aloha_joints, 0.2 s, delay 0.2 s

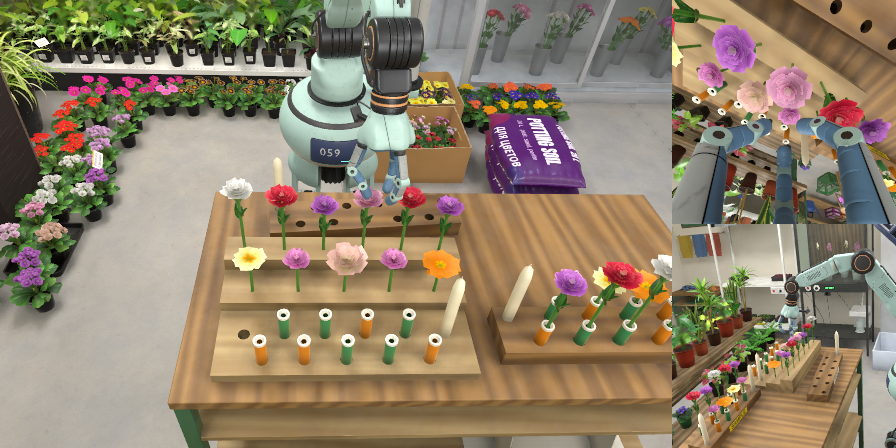R joints -6 23 83 -2 56 -83, 584 58 260, 21 0 -98, 0 100 0, 33, tips 0 -24 147, 21 12 146, -21 12 146. Torso joints 305. Base. Camera 1262 -60 820, -73 4 -69, 3 100 3
[-0.110, 0.407, 1.454, -0.041, 0.972, -1.441, 0.23, 0.000, -0.024, 0.147, 0.021, 0.012, 0.146, -0.021, 0.012, 0.146, 0.305, 0.000, 0.000, 0.000]

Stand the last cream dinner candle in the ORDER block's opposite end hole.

[-0.200, 0.640, 1.092, -0.038, 1.078, -1.353, 0.23, 0.000, -0.024, 0.147, 0.021, 0.013, 0.146, -0.021, 0.012, 0.146, 0.305, 0.000, 0.000, 0.000]
